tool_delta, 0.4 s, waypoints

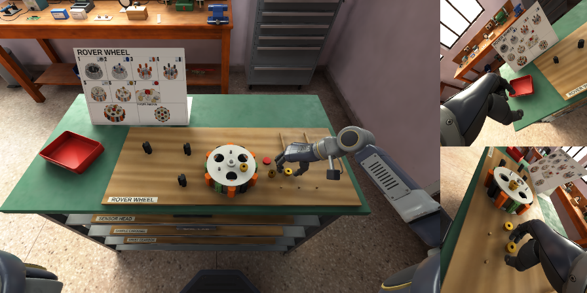R 238 605 364, 0 100 0, -90 0 43, 35, tips 15 22 124, 24 72 126, 6 72 125, -10 40 60, -22 39 55. L -498 335 250, 0 100 0, 0 0 -100, 25, tips 15 -19 125, 15 -75 126, 6 -44 75, -10 -40 66, -21 -39 59. Base. Head 0 52. Camera 637, 0 79 61, 100 0 0

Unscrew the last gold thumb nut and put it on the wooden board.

R501501442500500501501t500500500i500500500m500500500r500500504l501500504 L500500500500500500501t500500500i500500500m500500500r500500500l500500500 B500500500 E500500
